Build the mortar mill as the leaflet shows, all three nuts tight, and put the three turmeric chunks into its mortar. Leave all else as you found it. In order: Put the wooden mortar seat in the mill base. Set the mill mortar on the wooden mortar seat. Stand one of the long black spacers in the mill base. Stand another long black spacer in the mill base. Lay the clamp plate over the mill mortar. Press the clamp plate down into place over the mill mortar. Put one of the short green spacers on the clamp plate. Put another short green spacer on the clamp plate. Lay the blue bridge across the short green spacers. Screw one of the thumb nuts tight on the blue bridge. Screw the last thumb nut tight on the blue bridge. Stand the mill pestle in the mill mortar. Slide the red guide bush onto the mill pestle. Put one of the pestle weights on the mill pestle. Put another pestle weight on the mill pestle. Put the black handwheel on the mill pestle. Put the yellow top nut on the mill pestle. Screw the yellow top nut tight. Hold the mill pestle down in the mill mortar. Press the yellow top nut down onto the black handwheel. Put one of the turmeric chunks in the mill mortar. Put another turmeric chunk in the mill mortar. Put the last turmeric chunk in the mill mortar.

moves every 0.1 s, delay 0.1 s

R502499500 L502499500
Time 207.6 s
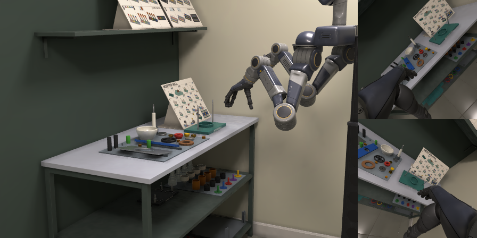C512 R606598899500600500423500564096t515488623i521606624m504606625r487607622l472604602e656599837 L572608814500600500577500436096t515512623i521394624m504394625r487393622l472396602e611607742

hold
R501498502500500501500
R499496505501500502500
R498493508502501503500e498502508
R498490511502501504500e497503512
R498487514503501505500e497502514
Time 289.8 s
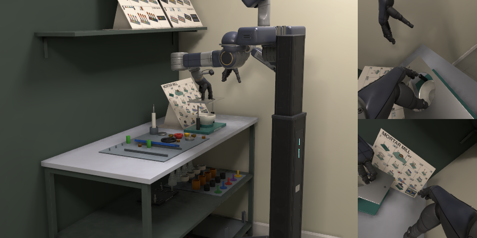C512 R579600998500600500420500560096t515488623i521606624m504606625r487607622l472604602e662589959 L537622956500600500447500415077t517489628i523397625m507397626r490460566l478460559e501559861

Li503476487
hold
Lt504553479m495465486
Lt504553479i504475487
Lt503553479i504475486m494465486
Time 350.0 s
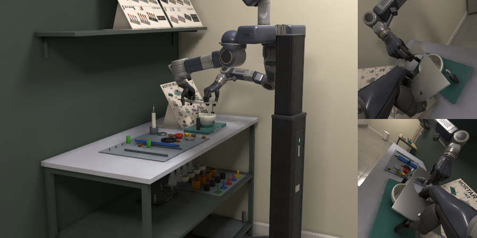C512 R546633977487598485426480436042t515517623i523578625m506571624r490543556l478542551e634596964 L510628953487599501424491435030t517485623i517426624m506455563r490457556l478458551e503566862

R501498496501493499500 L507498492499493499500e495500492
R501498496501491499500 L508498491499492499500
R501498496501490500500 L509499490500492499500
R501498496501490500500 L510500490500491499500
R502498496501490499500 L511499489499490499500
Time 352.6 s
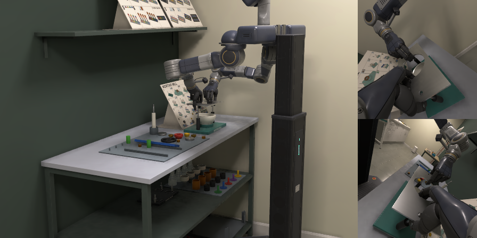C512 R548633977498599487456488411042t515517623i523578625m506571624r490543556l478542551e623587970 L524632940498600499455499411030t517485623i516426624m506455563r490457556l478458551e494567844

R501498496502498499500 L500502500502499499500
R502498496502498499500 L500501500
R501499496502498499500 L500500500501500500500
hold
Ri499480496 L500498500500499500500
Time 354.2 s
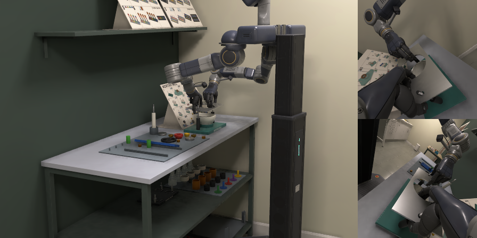C512 R548637976501600490457492410053t514511623i523583625m506575624r490543556l478542551e622588969 L524637941500600502456502410038t517491623i517421624m506455563r490457556l478458551e495571843

R501506499 L501506499
R501505499i500499500 L501505499t500498500
R501505499 L501504499
R501503499i500498500 L500503498t500497500i499501500
R501501499t500502500 L500502499
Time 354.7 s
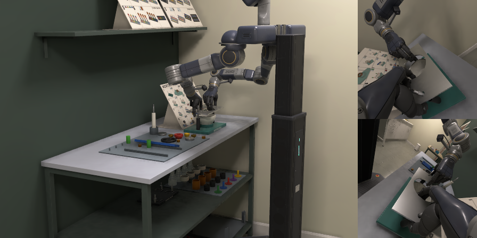C512 R548641976501600491457492410053t514511623i523583625m507575624r490543556l478542551e621589969 L524641941500600502456502410039t517491623i517421624m506455563r490457556l478458551e496573843

R501500499 Lt500497500
L501499499i500502500
Ri500497500 Lt500497500
Li500502500
Li500503500
Lt501496500
R501499498t500499501i500499500m500504500r500500501l500500501 L501499498t500499500i500498500m500500501r500500501l500500501
R501500498t500489501i500509500m500516500r500499504l500499504 L501500498t500509501i500486501m500501505r500502504l500501504
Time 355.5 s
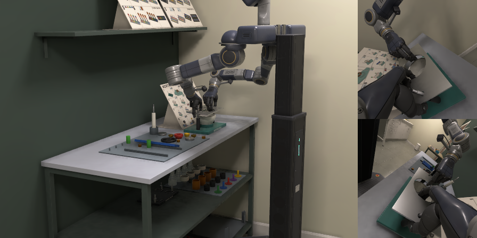C512 R548642977501600491457492410053t514512623i523583625m507575624r490543556l478542551e621589968 L524642941500600502456502410038t517491623i516421624m506455563r490457556l478458551e496574843

R501502499t501483501i500514500m500520501l500499503 L501502499t499513501i500482501m500502507r500501503l501503504
Rt501482500i500515500r500498506l501498505 L501502499t498513501i499483500m500501507r500502506l500501504
R500501499t501493500i500508500m500508500r500500504l500499503 Lt498506500i499494499m500500506
R500501498t500501500i500501500m500502500r500501504l500500503 L500501498t499499500i499501500r500500504l500500502
R500501498t500505500i500497500r500500502l500500502 L500502498t500497500m500500503r500500502
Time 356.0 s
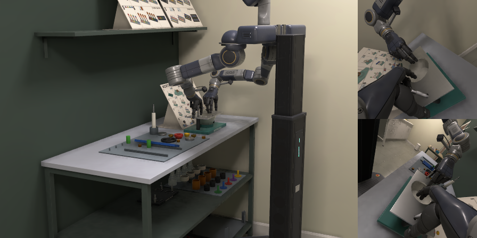C512 R548643977501600491457492410090t515492624i523600625m507596625r490541562l478540556e621590968 L524643941500600502456502410061t515505624i515402625m506457571r490459562l478460556e496574843

R501501499r500500502 Lr500500502l501500502
Rl501500501 L500501499i500501500m500500501r500500502
Rr500499501l501500501 Lr500500502l500500502
Rr500499501
R500499498
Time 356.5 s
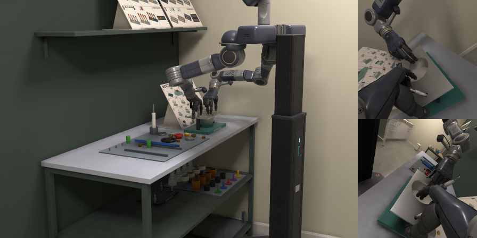C512 R549644977501600490457492410084t515497624i523596625m507596625r490541565l479540559e621590968 L524644941500600502456502410056t515502624i515405625m506457574r490459566l478460558e496575843

R500498498l500499501 L501497498l501500501
R500490498 L501489498
R501480499 L500480499
R501471499e502488507 L500472499e495484500
R500467498e502486508 L501467498e494481500
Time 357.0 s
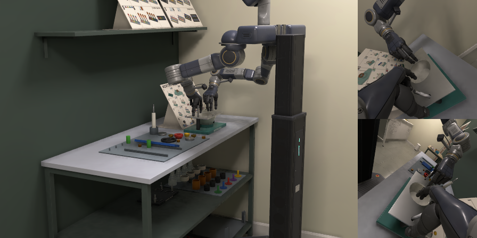C512 R548638977501600491457492410084t515497624i523596625m507596625r490540566l478539560e622589969 L524638941500600502456502410056t515502624i515405625m506457574r490459566l479461559e496573843

R500466498 L501466498e495483499
R501467498 L500468498e496484500
R500475499 L500475499e497487499
R500484499 L501484499e499493501
R500492499 L500492499e500497502
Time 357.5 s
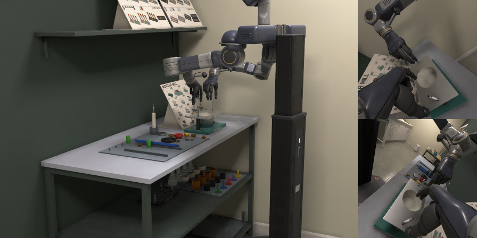C512 R548622976501600491457492410084t515497624i523596625m507596625r490540566l478539560e623583972 L524622941500600502456502410056t515502624i515405625m506457574r490459566l479461559e493563842

R501496499 L500497499
hold
hold
L501499498
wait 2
Lt500501500i501498500m500500504
Lt500504500i504495500m499498521
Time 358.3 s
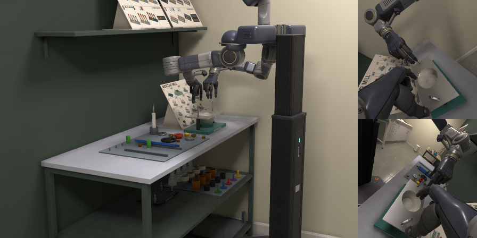C512 R549621977501600491457492410084t515497624i523596625m507596625r490540566l478539560e623582973 L524621941500600502456502410056t515502624i515405625m506457574r490459566l479461559e493562842

Lt500508499i506493500m498478542
Lt500509499i506494500m500445545
Li505495499m501446529
Li503497499m502459508
Lm501482500
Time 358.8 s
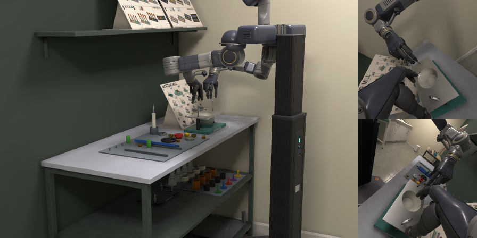C512 R549621977501600491457492410084t515497624i523596625m507596625r490540566l478539560e623582973 L524621941500600502456502410096t515512623i523397625m506406626r490459566l479461559e493562842

Lm500492499
hold
hold
hold
R505500499500504500500 L494501489500495500500t500494501i500502500m500503500
R510501500501509500500 L487504479500490500500t500485501i500510500m500511500
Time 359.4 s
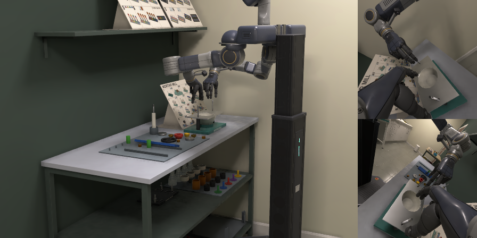C512 R549621977501600491456492410084t515497624i523596625m507596625r490540566l478539560e623582973 L524621940500600502457502410096t515512623i523396625m506394625r490459566l479461559e493562842

R514501500501514500500 L481505470501486500500t500484501i500511500m500513500e492495467
R517502499501517499500 L477507464500483500500t500487500m500512500e493494462
R519502500501518499500 L474508462500482499500t500487500i500509499m500512500e496497461
R519503501501518500500 L474509461500482499500t500493500i500512500m500512500e498497459
R519504501501518500500 L474509461499482500500t500497500i500506500m500507500
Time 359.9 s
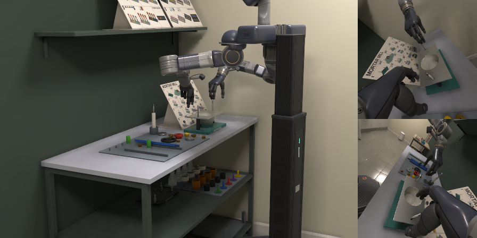C512 R557622978499600492432494427084t515497624i523596625m507596625r490540566l478539560e637588969 L511625923500600503485503401063t515490624i523412625m506412625r490459566l479461559e489560823

R519503501500518499500 L474508462499481500500t500490499i500502500r500500499l500500499
R519502501500518499500 L474508463499481500500t500498500i500503500m500503500r500501500l500501500
R519503501501518499500 L475508462499482500500t500494500i500505500m500504500r500500499e508503464
R519503501501518499500 L475508462500482500500t501485498i500512499m500511498r500500497l500500498e511506464
R519503501501518499500 L475508462500481500500t500498500i500501500m500501500r499500500l500499500e513507465
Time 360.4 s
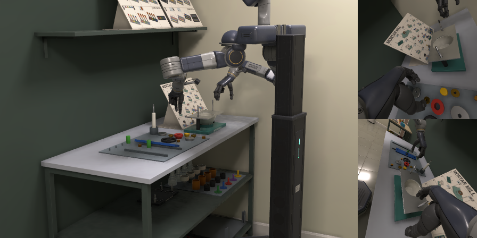C512 R568624979498600494411496455084t515497624i523596625m507596625r490540566l478539560e651596959 L497629902500600502521502402048t515483624i523421625m506420625r490460565l479461559e492560801

R519503501501518499500 L474508462499481500500t500505500m500499500r500500501l500500501
R519503501501518500500e517509478 L474509462499482500500m500496501
R519503501501518500500 L475509462499482500500i500499500
R519503501501518499500 L475508463500482500500
R519503501501518499500 L474508463500482500500e517506477
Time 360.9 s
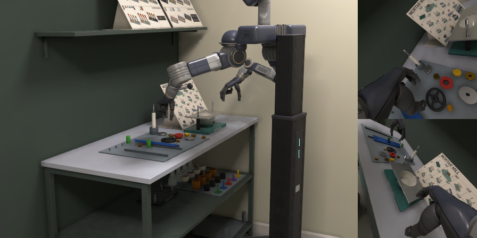C512 R578626980498600496401497489084t515497624i523596625m507596625r490540566l478539560e661602946 L482634881500600501554501416049t515485624i523421625m506421625r490460566l479461560e501565782

R519503502501518499500 L474509462499481500500
R519503502501518499500 L474508462499481500500
R519503501500518499500 L475508463500482500500
R519503501500518499500e493516472 L475508463499482500500e515506487
R519503502501518499500e476525468 L476509464499482500500e512505490
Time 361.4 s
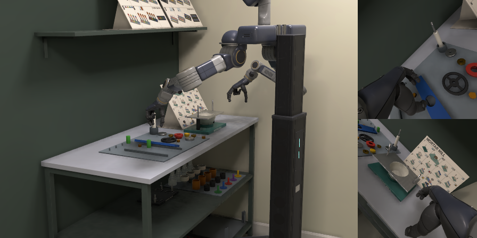C512 R588628981498600498403499524084t515497624i523596625m507596625r490540566l478539560e665609931 L468639860500600501581500441049t515485624i523421625m506421625r490460566l479461560e512570771

R518503502501517499500e460529466 L481516471500486500500
R518503501501517499500e456525469 L487522481500491500500
R516503501501515498500e465516476 L493519490499495500500
R514503501500512498500e475509484 L499513497
R511502501500509499500e482505489 L502507500
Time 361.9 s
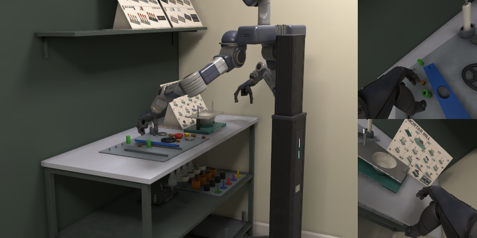C512 R597630983499600500416499554084t515497624i523596625m507596625r490540566l478539560e646621914 L460648848501600500591499458049t515485624i523421625m506421625r490460566l479461560e517575768

R507501500500506500500e488503493
R504500500
hold
hold
hold
hold
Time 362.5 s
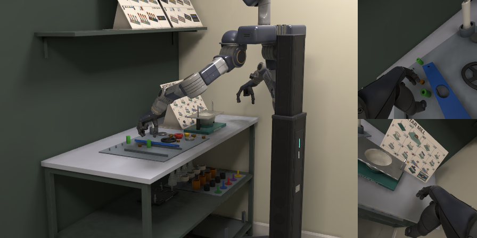C512 R600630983500600500420500560084t515497624i523596625m507596625r490540566l478539560e641623910 L460650848501600500590500457049t515485624i523421625m506421625r490460566l479461560e517577769

hold
R501501500 L501500501
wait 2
L501499500
hold
L501500500t500495500i500504500m500504500
L501504499i500505500m500505500
L500508499t500495500
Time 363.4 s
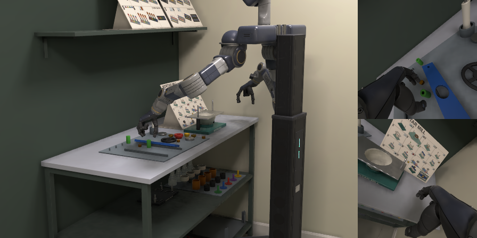C512 R599631983500600500420500560084t515497624i523596625m507596625r490540566l478539560e641623910 L460650849500600500590500457048t515485624i523422625m506422625r490460566l479461560e517577769

L500510500t500496500i500505500m500505500
L501511500501500501500t500497500i500505500m500505500
L501510499t500497500i500505500
R502500500 L501507500t500497500i500505500m500505500
L501504500t500497500i500505500m500504500
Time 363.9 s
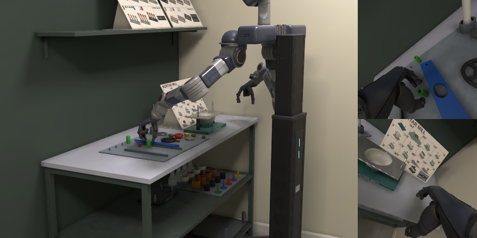C512 R599631983500600500420500560084t515497624i523596625m507596625r490540566l478539560e641623910 L460656849500600501591500458033t515478624i523430625m506430625r490460566l479461560e518581770

L501503500t500496500i500505500m500504500
Lt500496500i500505500m500505500
Lt500496500i500505500
Lt500496500i500505500m500505500
Lt500496500i500505500m500505500
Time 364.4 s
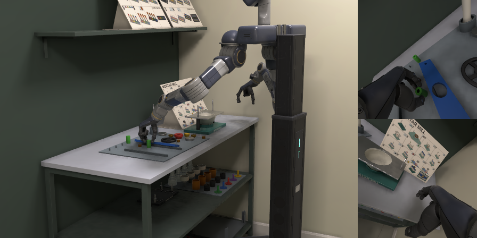C512 R600631983500600500420500560084t515497624i523596625m507596625r490540566l478539560e641623910 L460657849500600501590500457021t515473624i523438625m506437625r490460566l479461560e519582770

Lt500496500i500505500m500505500
Lt499500500i500501500m501500500
Lt500493498i500503498m500502498r500500499l500500499
Lt501486496i499505497m500505497r500500497l501500497
Lt502482494i499508497m499508496
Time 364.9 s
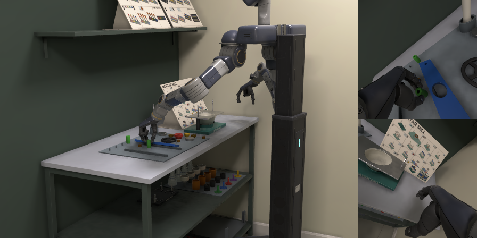C512 R600631983500600500420500560084t515497624i523596625m507596625r490540566l478539560e641623910 L460657849500600501590501457016t515471624i524441626m506439625r490460566l479461560e519582770

Lt502484495r500500497l501499497
L501498500r500500497l501499497
L501489500m500508497
L501477500r500500497l500500498
L502464500r500500497l500500498e494478493
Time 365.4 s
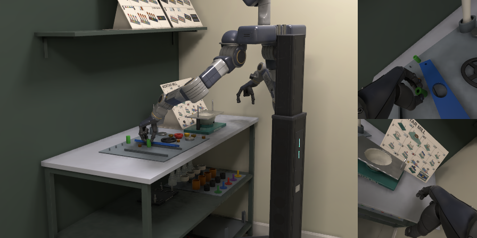C512 R600631983500600500420500560084t515497624i523596625m507596625r490540566l478539560e641623910 L460655849500600501591500457013t515469624i524442625m506440625r490460561l479460555e519581770

L503456502e492474494
L511458513500503500500r500499498l500499498e490478499
L519464526500505500500e485484508
L524473536499507500500e481492515
L528481541499508500500r499499499l500499499e480499520
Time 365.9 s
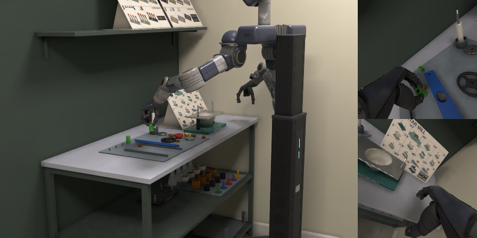C512 R600631983500600500420500560084t515497624i523596625m507596625r490540566l478539560e641623910 L464635855499600501589501454013t516469624i524442625m506440625r491459558l479460552e514570768

L529486542500508500500e479501525
L530488542500508500500e479502527
L530489542500509500500r500499499e479502531
L530489542500509500500e479500536
L530489542500508500500e480500539
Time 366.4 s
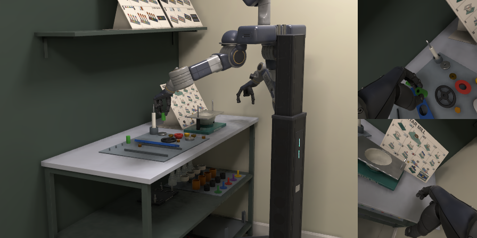C512 R600631983500600500420500560084t515497624i523596625m507596625r490540566l478539560e641623910 L479627878499600500580500440013t516469624i524442625m506440625r490458557l478459551e502570783

L529488542500508500500e482499541
L529488542500508500500e484498543
L529489542500508500500e487498545
L530489542501509500500e491497547
L530488541501509500500e494495547
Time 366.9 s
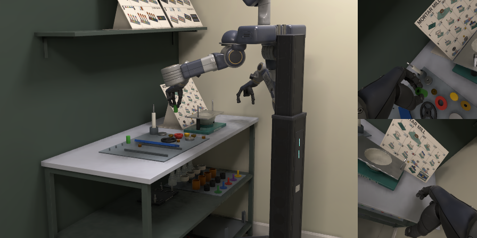C512 R600631983500600500420500560084t515497624i523596625m507596625r490540566l478539560e641623910 L495621902500600500570500429013t516469624i524442625m506440625r490458556l478459551e493569807

L529489541500508500500e497495548
L529489541500508500500e501494549
L529488541501508500500e504493547
L529488541501508500500e507492546
L529488541501509500500
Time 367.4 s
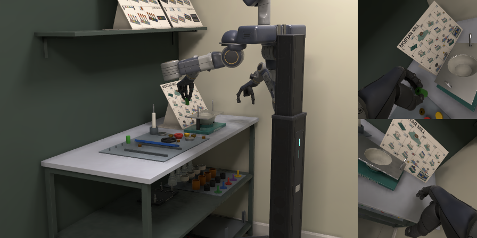C512 R600631983500600500420500560084t515497624i523596625m507596625r490540566l478539560e641623910 L511615926500600500558500418013t516469624i524442625m506440625r490458556l478459551e491566833

L529489541500509501500
L529489541500508501500e516492543
R500499499 L530488541501508500500e518490540
L529488541501508500500t503485495i498508497r500499499e521492538
L528488541501508500500e524492537
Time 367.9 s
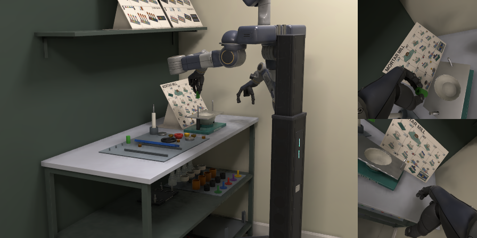C512 R600631984500600500420500560084t515497624i523596625m507596625r490540566l478539560e641623910 L527609950499600499543500410013t516469624i524442625m506440625r490458556l478459551e499561858

L529488540501509500500e527493536
L529489540501509500500e530492535
L528493540501508500500
L526499537501507500500
L519513526501505500500
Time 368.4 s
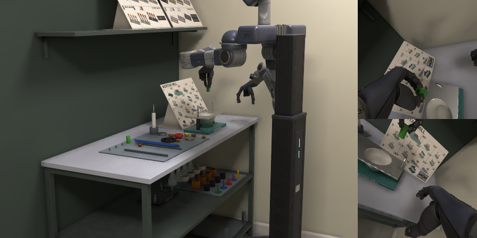C512 R600631984500600500420500560084t515497624i523596625m507596625r490540566l478539560e641623910 L543603974499600499528500404013t517469624i524442625m506440625r490457556l478459551e515557878

L510523514501503501500
L503522505
L500515499
L499508498
hold
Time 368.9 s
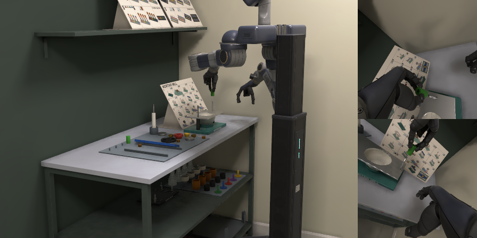C512 R600631984500600500420500560084t515497624i523596625m507596625r490540566l478539560e641623910 L549612982498600500523500403013t517469624i524442625m506440625r490457556l478459551e524562884

Lt501485495
hold
hold
hold
hold
hold
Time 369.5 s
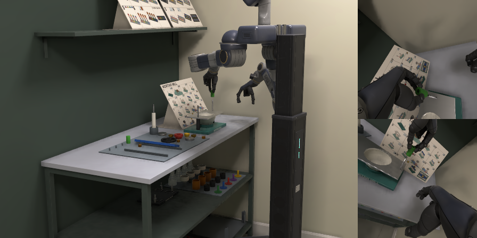C512 R600631984500600500420500560084t515497624i523596625m507596625r490540566l478539560e641623910 L548613982498600500523500403013t517469624i524442625m506440625r490457556l478459551e524562884

L500500497
L500499496
L500499497
Lt500485496
hold
hold
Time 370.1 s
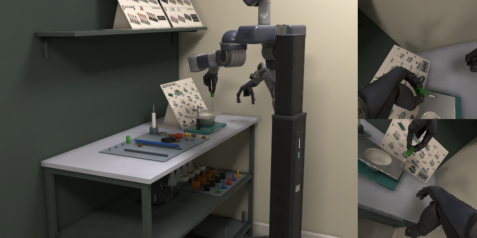C512 R600631984500600500420500560084t515497624i523596625m507596625r490540566l478539560e641623910 L548613982498600500523501403013t516469624i524442625m506440625r490457556l478459551e524562883

L501506497501501499500e498501499
L501513497502501498500
L500513497
L500511498501500500500
L500516498
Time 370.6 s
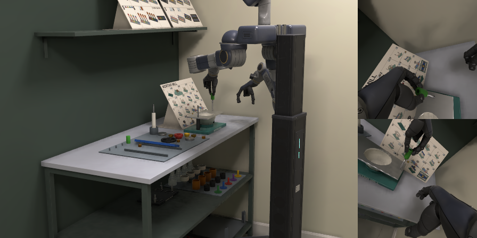C512 R600631984500600500420500560084t515497624i523596625m507596625r490540566l478539560e641623910 L549618982500600502522502403013t516469624i524442625m506440625r490457556l478459551e523564882

L501523498
L501528498
L500529499
L500523498
L500514498e503504500
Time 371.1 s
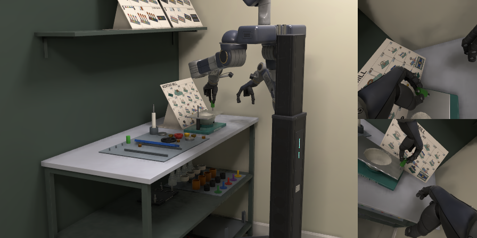C512 R600631984500600500420500560084t515497624i523596625m507596625r490540566l478539560e641623910 L549631982500600502522502403013t516469624i524442625m506440625r490457556l478459551e525571882

L500506498
hold
hold
hold
L500500498t501492498i499504499m500504498
Lt500501500i500501500m500501500
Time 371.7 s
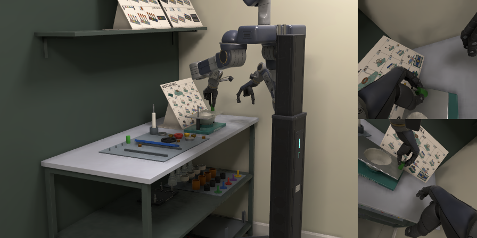C512 R600631984500600500420500560084t515497624i523596625m507596625r490540566l478539560e641623910 L549635982500600502522502403013t516469624i524442625m506440625r490457556l478459551e526572882

Lt500502500i500499500m500499500
Lt500503500i500497500m500497500
Lt500503500i500496500m500496500
L500497498t500507500i500489500m500491500r500501502l500501502
L500486499t500514500i500483500m500484500r500504503l501503503
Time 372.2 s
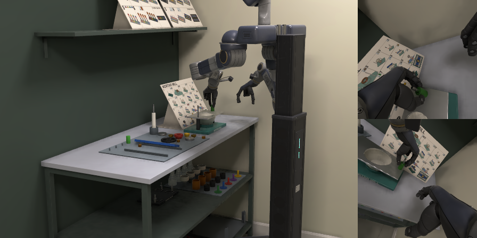C512 R600631984500600500420500560084t515497624i523596625m507596625r490540566l478539560e641623910 L549635981500600502522502403021t516473624i524438625m506436625r490457556l478459551e526572882

L499472498t499511500i500485500r500501505l500502505
L495462494500499500500r500501503l500501503
L488460487500498500500r500499505l500500502e481482492
L476473476500496500500l501500502e472488482
L466491467500493500500r500499503e468497474
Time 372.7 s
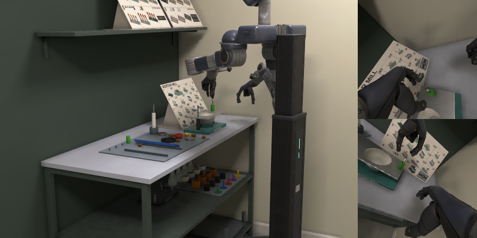C512 R600631984500600500420500560084t515497624i523596625m507596625r490540566l478539560e641623910 L545619978499600503524503403049t515485624i524421625m506421625r490459562l478461556e520566880

L462503464499492499500r500500502
L462508464499493499500l500500502
L462510464499493500500e476508466
L463510464499493500500r500501501e478506465
L463510464499493500500l500500501e481507464
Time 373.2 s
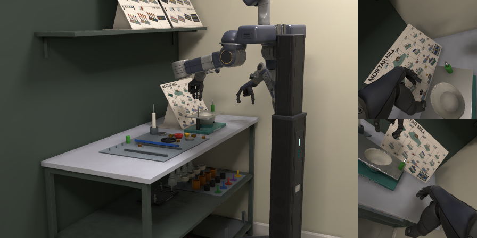C512 R600631984500600500420500560084t515497624i523596625m507596625r490540566l478539560e641623910 L524621959500600502538502408049t515485624i524421625m506421625r490459565l479461559e503568862

L463510464500492500500e484507465
L462509464500492500500e486506464
L462510464499493500500e488506463
L462510464499493500500e491506464
L463509465500493500500e494506465
